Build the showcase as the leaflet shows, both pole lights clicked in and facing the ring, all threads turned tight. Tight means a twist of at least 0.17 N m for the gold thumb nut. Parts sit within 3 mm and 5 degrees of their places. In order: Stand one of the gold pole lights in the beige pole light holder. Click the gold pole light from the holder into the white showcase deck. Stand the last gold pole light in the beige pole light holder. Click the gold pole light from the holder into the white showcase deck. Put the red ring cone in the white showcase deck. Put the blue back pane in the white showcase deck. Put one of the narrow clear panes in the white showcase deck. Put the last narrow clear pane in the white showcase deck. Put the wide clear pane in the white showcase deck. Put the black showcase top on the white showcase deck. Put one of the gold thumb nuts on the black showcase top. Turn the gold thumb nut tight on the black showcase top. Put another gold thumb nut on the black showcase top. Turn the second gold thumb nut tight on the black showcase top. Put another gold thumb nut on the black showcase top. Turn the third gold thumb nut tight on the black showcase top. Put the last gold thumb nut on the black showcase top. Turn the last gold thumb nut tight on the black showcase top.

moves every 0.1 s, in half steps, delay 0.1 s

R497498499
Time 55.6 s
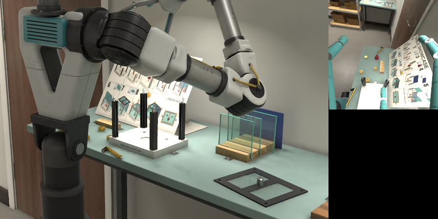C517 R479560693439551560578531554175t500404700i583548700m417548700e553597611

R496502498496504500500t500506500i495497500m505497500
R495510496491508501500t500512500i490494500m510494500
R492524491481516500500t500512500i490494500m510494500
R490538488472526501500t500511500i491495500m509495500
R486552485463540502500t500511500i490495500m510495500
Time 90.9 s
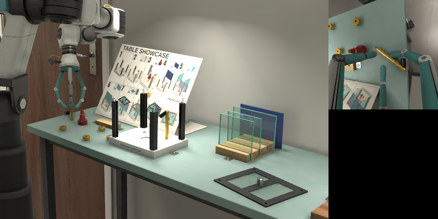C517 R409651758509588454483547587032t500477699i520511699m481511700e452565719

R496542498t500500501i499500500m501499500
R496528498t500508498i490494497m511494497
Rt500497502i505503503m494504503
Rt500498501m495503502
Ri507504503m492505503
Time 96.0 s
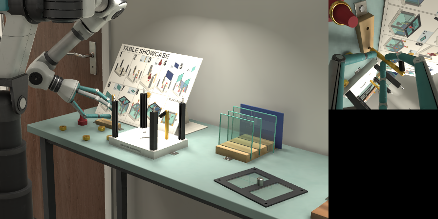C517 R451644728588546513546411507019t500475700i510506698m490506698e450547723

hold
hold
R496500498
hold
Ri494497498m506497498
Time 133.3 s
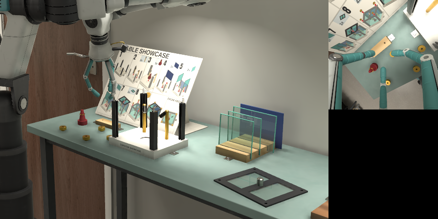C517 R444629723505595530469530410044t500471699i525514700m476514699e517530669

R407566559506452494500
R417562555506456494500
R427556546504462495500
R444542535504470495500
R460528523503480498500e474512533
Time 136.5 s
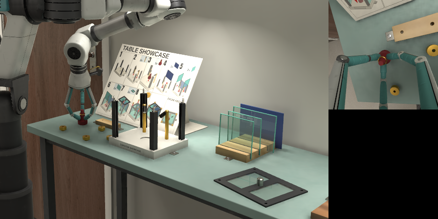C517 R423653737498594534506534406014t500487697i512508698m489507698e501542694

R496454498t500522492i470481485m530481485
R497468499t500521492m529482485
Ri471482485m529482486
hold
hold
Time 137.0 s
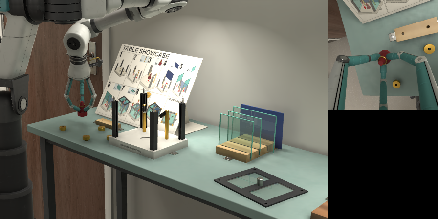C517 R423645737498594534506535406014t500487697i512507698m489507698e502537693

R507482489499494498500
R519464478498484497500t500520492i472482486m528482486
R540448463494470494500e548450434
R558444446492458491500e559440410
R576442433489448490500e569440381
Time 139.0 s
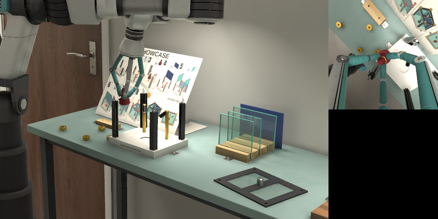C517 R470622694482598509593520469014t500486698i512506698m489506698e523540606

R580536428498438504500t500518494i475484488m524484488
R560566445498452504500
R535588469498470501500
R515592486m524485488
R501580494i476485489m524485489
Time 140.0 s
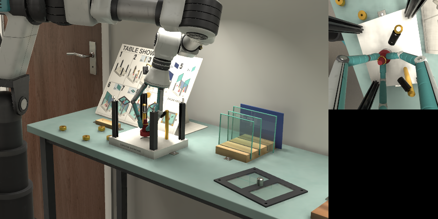C517 R485644680478598500597522506015t500485698i512506698m488506698e520543599

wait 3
Rt500517494i477485489m523486489
R498496501
hold
Rt500518494i476484488m523485489
hold
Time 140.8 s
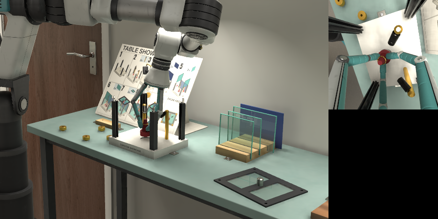C517 R485644680478598500597522506015t500485698i512506698m489506698e520543599

hold
R497508499
R499518498499500503500
R499524498
R500522500
hold
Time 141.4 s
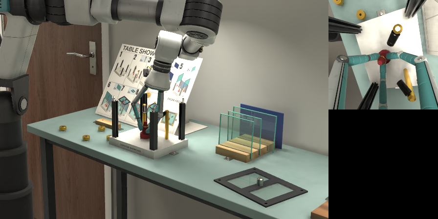C517 R485647681477597499597523506015t500485698i512506698m488506698e521543601

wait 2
Rt500513496i482488492m518488492
Rt500505499i494496498m506496498
Rt500499500i501500500m499500500
Rt500499500i501501500m499501500
Rt500499500i501501500m499501500
Rt500498500i501501500m498501500
Rt500497500i503501500m497502500
Rm498501500
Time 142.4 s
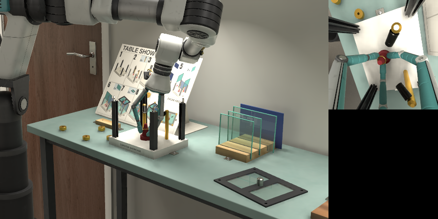C517 R485648681477597499597523506021t500482699i515508698m486507698e521543601

Ri503502500m497502500
Rt500499501i502502501m497502501
Rt500498501i502502501m497502501
hold
Ri501501500m499501500
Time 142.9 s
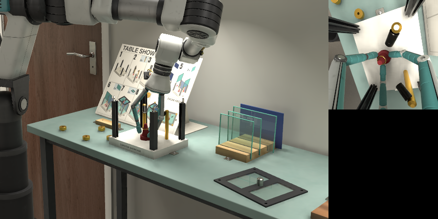C517 R485648681477597499597523506031t500478700i519510699m481510699e521543601

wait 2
R497474499
R497446499
R497410499
R496386498
R502370499499504498500
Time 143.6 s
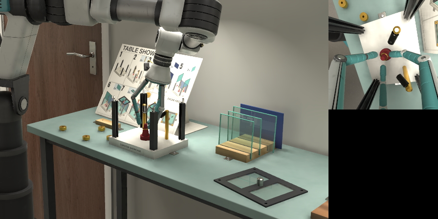C517 R486638681477597500597523506032t500478700i520511699m480511699e520543598

R511366498499510491500
R538384500505534473500
R568410499512560455500
R594436499523582443500e470520438
R609454500532592442500e467524440
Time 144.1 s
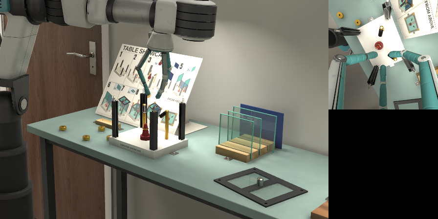C517 R495614681495600507598506482032t500478700i520511699m480511699e517543590

R616468504539596449500e467524445
R616476504543592459500e468526454
R608482505541582472500
R593488505536570482500
R573492503528554492500
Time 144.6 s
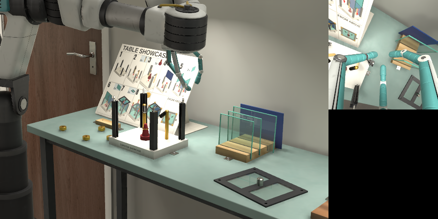C517 R525607683540589523560494420032t500478700i520511699m480511699e510549579

R555496505521540496500
R540496503515528498500
R532498501513522499500
R540498503515526502500e493514493
R557500504519536507500e497512499
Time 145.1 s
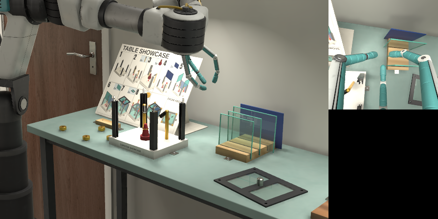C517 R536607684547585524538505408032t500478700i520511699m480511699e509550578

R583500507522552517500e506512513
R602504509524566527500
R623508512520578542500
R633514513513584554500
R630516515504582559500
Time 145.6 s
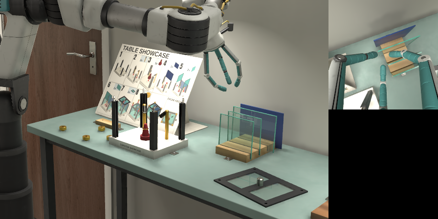C517 R556609685538591518493522403032t500478700i520511699m480511699e512550583

R619518512498576556500
R602524509492566550500
R585536508490556540500
R562546504491542527500
R536548501494524513500
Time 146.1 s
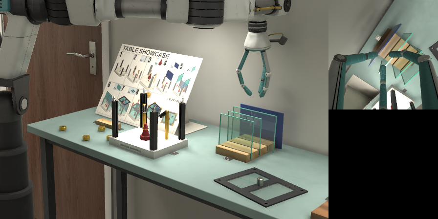C517 R579617687502600501437502422032t500478700i520511699m480511699e524537613

R514536496
R502518496500504500500
R496504498
hold
hold
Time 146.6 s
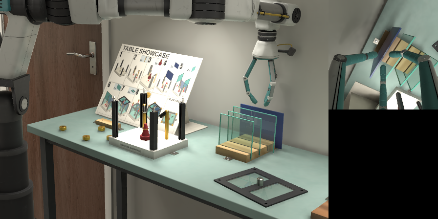C517 R581622687500600500433500426032t500478700i520511699m480511699e525537617

hold
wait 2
R493496497
hold
hold
R496496498
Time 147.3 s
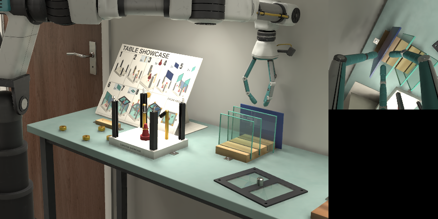C517 R581622687500600500433500426032t500478700i520511699m480511699e525537616

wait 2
R495514496t500505500i496498500m504498500
R494534494500498500500
R494544494i496498500m504498500
R493540497t500508497i491495497m509495497
R494524499t500500499i499500500m501500500
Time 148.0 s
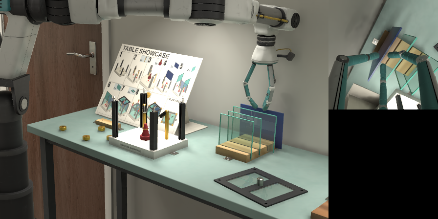C517 R581627686500600500434500425023t500483700i516509699m484509699e525538617

Rt500498501
R496500498
hold
hold
Rt500503499i498499500m502499500
Rt500506499i497498500m503498500
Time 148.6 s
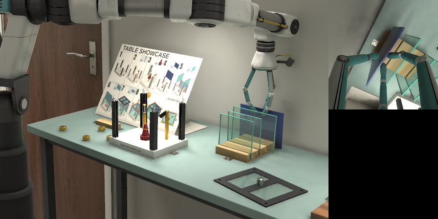C517 R581631686500600500434500425020t500484700i514508699m486508699e525538617

Rt500505500i497498500m504498500
Rt500504500i497498500m503498500
Rt500504500i497498500m503498500
Rt500504500i497498500m503498500
Rt500504500i496498500m504498500
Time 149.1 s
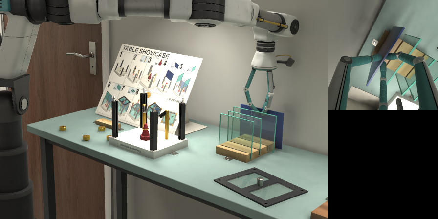C517 R581631686500600500434500425008t500491699i510506699m491506699e525538617

Rt500499500i496498500m499500500
Ri496497500m499500500
Ri496497500
Ri495497500
Rt500506498i494496497m506496498
Rt500516494i482489491m519489492
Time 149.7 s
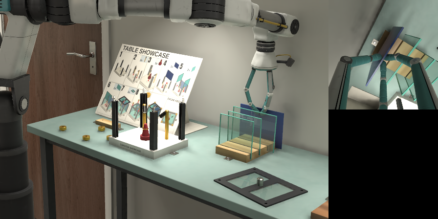C517 R581631686500600500434500425006t500489700i505504700m490506700e525538617

Rt500525489i472482483m529483484
Rt500526488i469480481m530482483
Rm530482483
R494492499
R494476499
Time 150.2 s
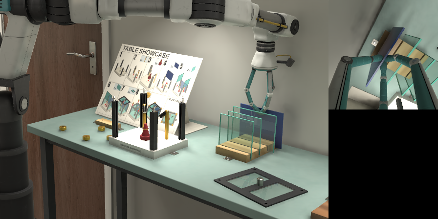C517 R581631686500600500434500425000t500493698i503504699m495504698e525538617

R496458498
R496448498
R496450498
R494466499
hold
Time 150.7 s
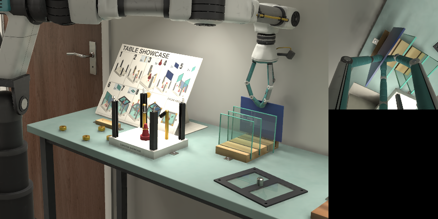C517 R581623686500600500434500425000t500493698i503504699m495504698e524537616

hold
hold
R496472498
R493446497
R487414499
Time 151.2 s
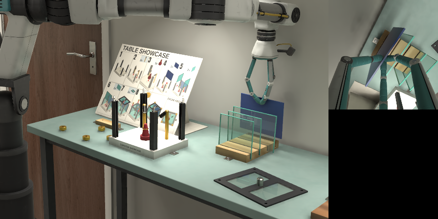C517 R581620686500600500434500425000t500493698i503504699m495504698e524537615

R474396500
R446396504
R417404507499500503500
R394420508
R383432510
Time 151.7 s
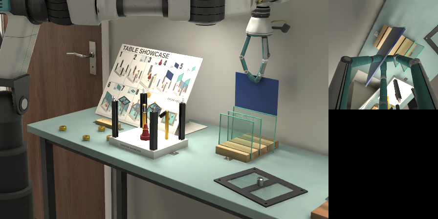C517 R571600687500600500434500425000t500493698i503504699m495504698e523536610

R379444510498498504500
R382450511
R393460511
R410470507
R434480504499500503500
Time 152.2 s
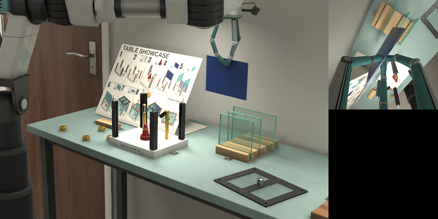C517 R546589690499600500434499425000t500493698i503504699m495504698e523537606

R452488502
R454488503
R447488505500500504500
R422486507
R399486509
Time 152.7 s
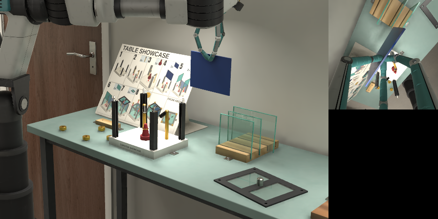C517 R534587691497600499434498425000t500493698i503504699m495504698e523536606

R382490511499498503500
R373494512
R376500510
R388504510500500504500
R413508508
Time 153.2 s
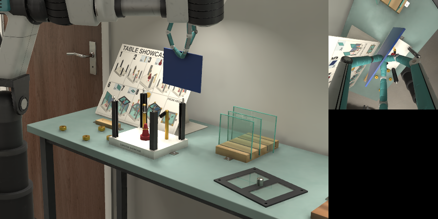C517 R512586693496600499435497424000t500493698i503504699m495504698e523536608

R438510504
R465508501
hold
hold
hold
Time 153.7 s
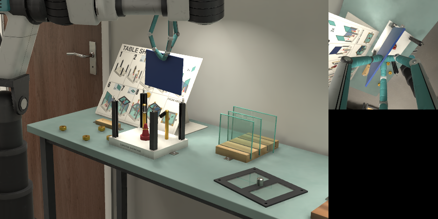C517 R499588695495600499435496424000t500493698i503504699m495504698e524535611

Rt500524490i469480480
hold
R497498499
Ri470480481
hold
R497496499
hold
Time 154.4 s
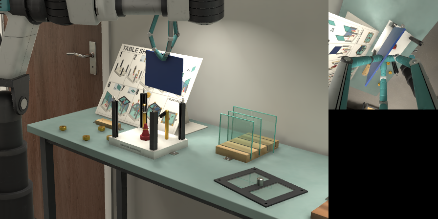C517 R499588695494600499435496424000t500493698i502504698m495503698e524535611

hold
R497506499502498499500
R497516499
R498524497502496499500
R498524497
R498520497
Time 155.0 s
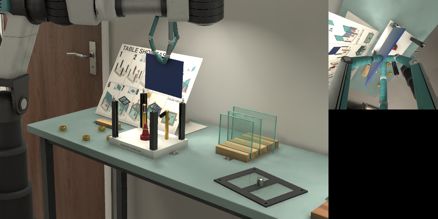C517 R499592695495600500436497423000t500493698i502504698m495503698e523536610

R497516499
R498512497
R500508496
R500506496
R496506498
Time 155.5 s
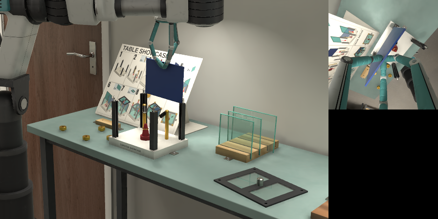C517 R500596694495600500437497423000t500493698i502504698m495503698e523536609

R492506503497500495500
R488508507495500492500
R488504507
hold
hold
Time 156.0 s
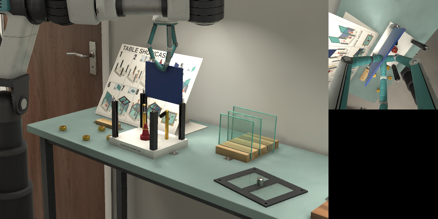C517 R499597695498600498436497423000t500493698i502504698m495503698e524536612

R496496498500500500500t500523490i469480480
hold
R497500499i470480481
R497518499t500523491
R498542497
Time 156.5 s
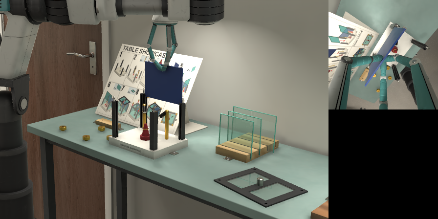C517 R499598695498600498436497423000t500493698i502503698m495503698e524536612

R496568498
R497584499
R497588499
R497584499
R499568498
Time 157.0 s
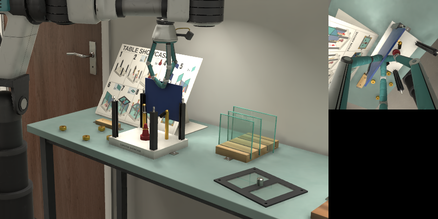C517 R499616695498600497437496423000t500493698i502504698m495503698e524538612

R499552498
R499534498
R497524499
R497518499
R497516499
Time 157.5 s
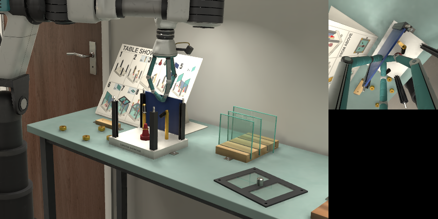C517 R499624695498600497437497423000t500493698i502504698m495504698e524539612

R497510499
R497504499
hold
hold
Rt500512496i484490492m516491493
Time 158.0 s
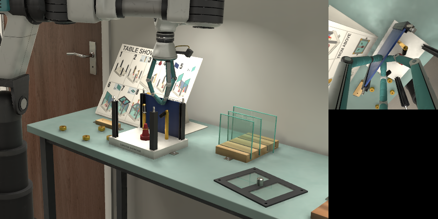C517 R499626695498600498437497423000t500493698i502504698m495504698e524539613

Rt500501500i500500501m500500501
Rt500499500i501500500m499500500
Rt500499500i501500500m499500500
Rt500498499i501500499m499500499
Rt500498499i502500499m498500499
Rt500490500i512505500m491504500
Rt500488501i518507500m486507501
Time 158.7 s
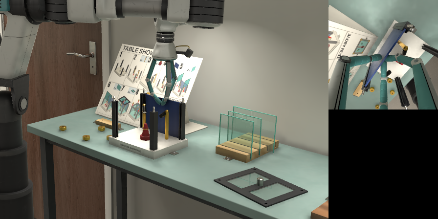C517 R499626695498600498436497423007t500489698i505506698m492506698e524539613

Rm489505501
Rt500497501i505502501m496502501
Rt500499501i499499501
hold
hold
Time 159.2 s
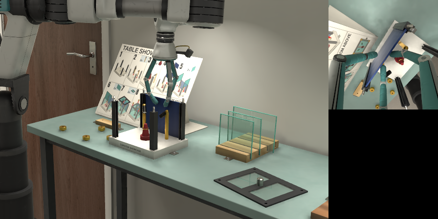C517 R499626695498600498436497423033t500477700i520512700m480511700e524539613

hold
R497476499500494500500
R496456500503486498500
R490446504507460493500
R485450507513432487500
R483462511514406481500
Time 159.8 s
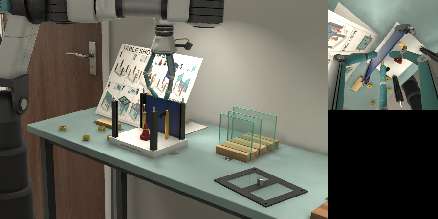C517 R498619696502600501454502411032t500477700i519511700m480511700e524538611

R480474513514394477500
R481480515512388471500
R480484513510388468500
R481484512505388464500
R480486510501390461500
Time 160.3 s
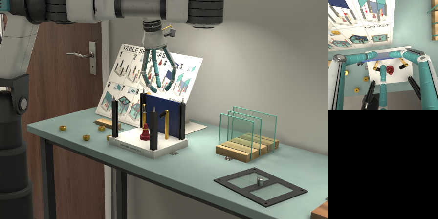C517 R496615700514598516528511405032t500477700i519511700m480511700e523538609

R481486512500398462500
R483486511498412463500
R486488509498432471500
R490492506498452478500
R492494503499472487500
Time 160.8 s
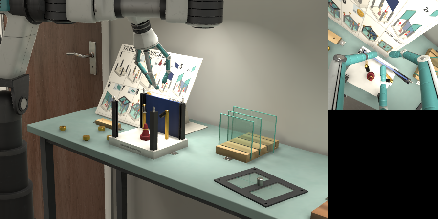C517 R494612703525593529583495444032t500477700i519511700m480511700e523538608

R496496500
hold
hold
B500500499
B498499491
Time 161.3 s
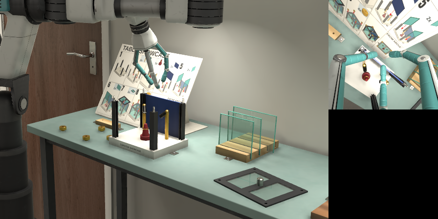C517 R494612704526592530587491451032t500477700i519511700m480511700e523538608

B494495477
B489491462
B485488448
B483486438
B481484432
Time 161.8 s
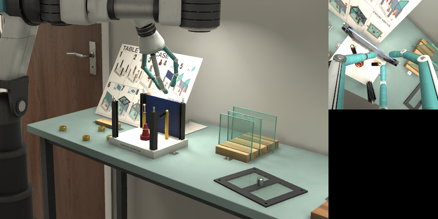C517 R505612678530592526578491438032t500477700i519511700m480511700e519538578

R496498500 B480484430
B481486433
B484488441
B487490452
B490493466
